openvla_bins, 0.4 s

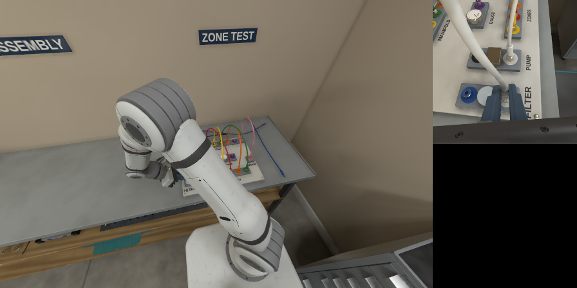R -144 154 685, 65 31 70, 38 67 -64, 10. Base. Head -13 46. Camera 675, 0 -70 -72

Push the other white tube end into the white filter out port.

128 132 132 128 128 128 0 128 128 128 128 128
